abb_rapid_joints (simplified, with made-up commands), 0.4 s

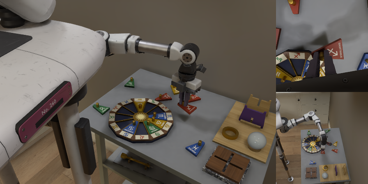R joints -8 101 87 101 78 90 -70, 611 -350 964, 0 -1 -100, -39 -92 1, 11. Torso joints 624. Base. Camera -270 -455 1609, 78 27 -57, 34 -94 1
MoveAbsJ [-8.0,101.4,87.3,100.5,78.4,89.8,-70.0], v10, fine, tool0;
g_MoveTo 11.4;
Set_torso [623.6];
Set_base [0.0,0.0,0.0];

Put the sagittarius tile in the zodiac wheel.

MoveAbsJ [-19.6,104.0,87.2,112.7,75.9,86.8,-111.6], v200, fine, tool0;
g_MoveTo 0.4;
